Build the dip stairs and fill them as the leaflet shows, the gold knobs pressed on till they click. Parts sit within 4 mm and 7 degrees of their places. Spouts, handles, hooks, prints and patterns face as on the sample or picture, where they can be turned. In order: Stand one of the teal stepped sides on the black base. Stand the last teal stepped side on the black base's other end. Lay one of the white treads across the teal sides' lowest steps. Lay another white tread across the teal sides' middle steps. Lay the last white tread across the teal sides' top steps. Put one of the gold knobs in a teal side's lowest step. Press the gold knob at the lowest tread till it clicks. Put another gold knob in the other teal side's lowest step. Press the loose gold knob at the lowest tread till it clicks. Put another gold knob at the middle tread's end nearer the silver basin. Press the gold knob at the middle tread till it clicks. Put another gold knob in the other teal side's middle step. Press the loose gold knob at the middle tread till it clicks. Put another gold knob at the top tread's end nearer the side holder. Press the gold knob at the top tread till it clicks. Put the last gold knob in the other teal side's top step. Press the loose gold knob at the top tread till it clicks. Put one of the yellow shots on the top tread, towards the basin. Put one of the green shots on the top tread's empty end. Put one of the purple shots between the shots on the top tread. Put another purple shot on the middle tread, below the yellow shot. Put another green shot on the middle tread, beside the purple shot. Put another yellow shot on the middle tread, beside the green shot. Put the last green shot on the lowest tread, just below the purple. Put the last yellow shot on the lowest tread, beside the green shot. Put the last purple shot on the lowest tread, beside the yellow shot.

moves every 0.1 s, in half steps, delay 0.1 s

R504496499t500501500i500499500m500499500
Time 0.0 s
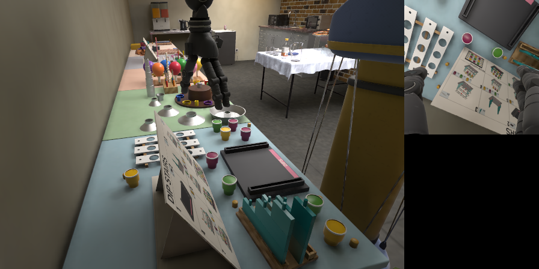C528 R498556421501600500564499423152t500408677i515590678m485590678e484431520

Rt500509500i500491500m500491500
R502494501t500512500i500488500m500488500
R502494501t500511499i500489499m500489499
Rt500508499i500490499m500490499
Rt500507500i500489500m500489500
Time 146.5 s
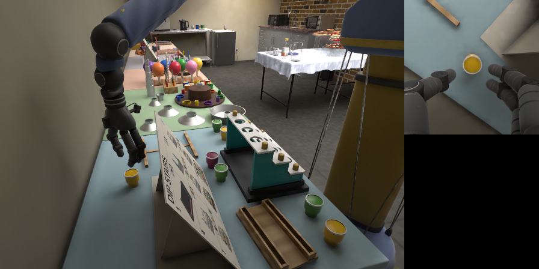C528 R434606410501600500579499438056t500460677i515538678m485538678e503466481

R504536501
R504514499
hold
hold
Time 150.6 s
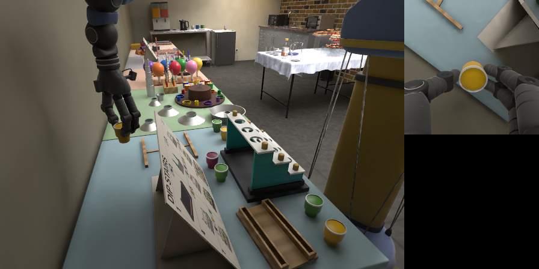C528 R435573410500600500578499438038t500470676i515530678m485531678e501446490

R552400516502502499500
R573418522502504499500e502452555
R590440527501504498500e502464563
R601464531501504498500e501484571
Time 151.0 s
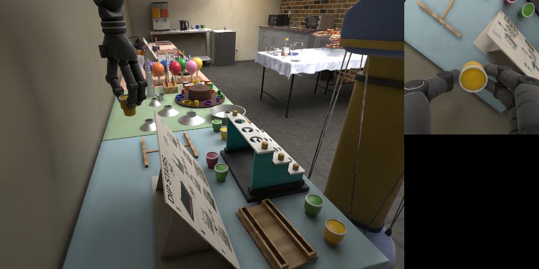C528 R445553414500600500577500437038t500470676i515530678m485531678e501433502

R609484533501506498500e502494570
R610498535501506498500
R611504534501504498500
R612506532501504498500
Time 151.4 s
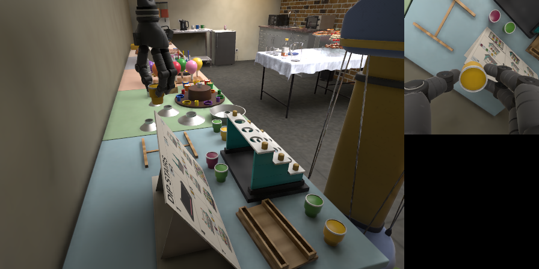C528 R466549421500600500575500434038t500470676i515530678m485531678e501430519

R614508532501504498500e503512551
R611508534501506498500e505508547
R611508534499506498500e505512539
R611508534e505514539
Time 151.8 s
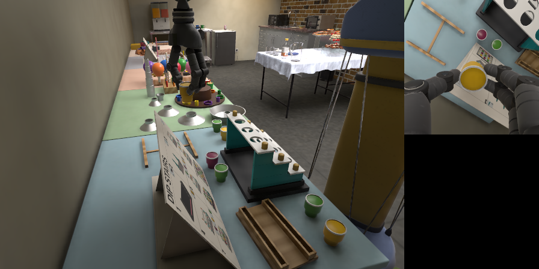C528 R489550428499600500573501431038t500470676i515530678m485531678e502431530

R611508534501504496500e503514530
R609510533501506496500e503514524
R610514531501506498500e502514521
R602528529e500522515
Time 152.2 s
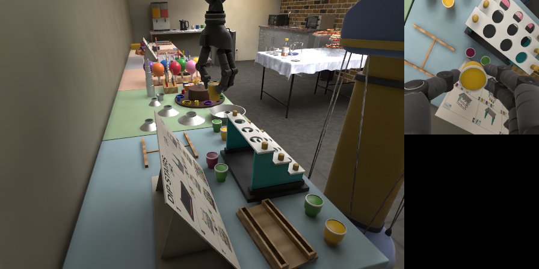C528 R511552435500600500570500429038t500470676i515530678m485531678e503433537

R590548527501504498500e497532510
R567566520e495540503
R542576513e494544492
R524568505e494540492
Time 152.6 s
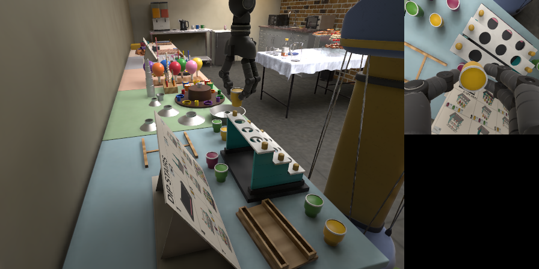C528 R529562441500600500568500427038t500470676i515530678m485531678e503438537

R512548502e497530497
R506526500
R504508501
hold
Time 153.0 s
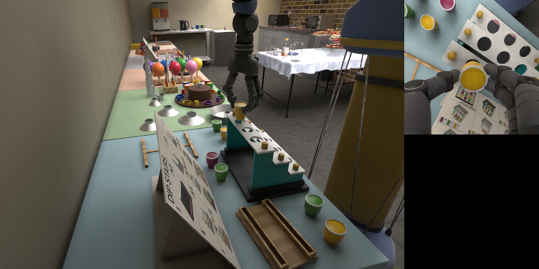C528 R532574442501600501568500427038t500470676i515530678m485531678e502444534

hold
hold
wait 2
R502496499
hold
